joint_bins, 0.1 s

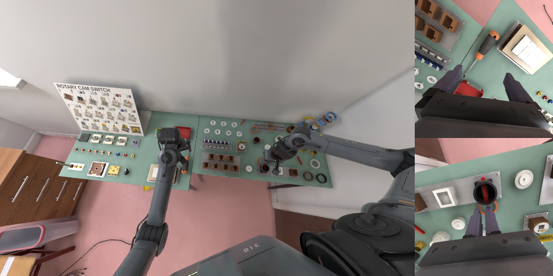R joints 16 77 -54 115 -60 -26 142, 277 -399 45, 0 0 -100, 43 90 0, 13. L joints 15 -4 -29 96 11 -111 19, 461 46 126, 0 0 -100, 0 100 0, 94. Torso joints 591. Base. Camera 215 -19 820, 37 -13 -92, -33 -94 0

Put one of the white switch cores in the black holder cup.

129 132 129 130 127 131 119 133 128 128 128 128 128 128 128 255 128 128 128 128
